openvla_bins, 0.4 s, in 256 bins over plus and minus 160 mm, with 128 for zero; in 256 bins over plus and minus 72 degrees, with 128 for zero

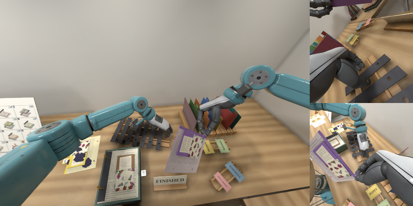R 184 103 397, -16 99 4, -61 -13 78, 0, tips 15 41 124, 22 53 125, 4 53 124. L 33 166 579, 2 73 69, -98 -10 14, 35, tips 15 -22 125, 21 -72 125, 4 -71 125. Base. Head -7 44. Camera 551, 0 -72 -69

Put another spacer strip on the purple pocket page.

128 128 128 128 128 128 0 128 128 128 128 128 128 128 128 128 128 129 129 128 128 128 70 128 122 128 128 131 128 128 132 128 128 128 128 128 128
